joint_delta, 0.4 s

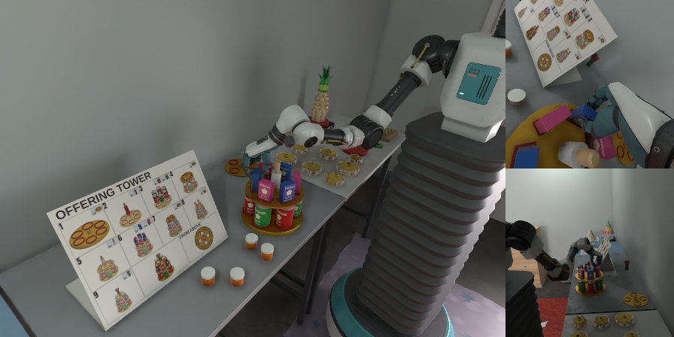R joints 33 10 73 -15 -77 37, 594 -381 168, 0 -1 -100, 75 -66 0, 17, tips 15 30 124, 23 62 125, 6 62 125, -10 43 56, -22 42 51. Torso joints 446. Base. Camera 1208 293 721, -57 -65 -50, -77 64 6

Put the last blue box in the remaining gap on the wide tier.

R500500500500500500503t500498500i500502500m500502500r500499500l500500500 B500500500
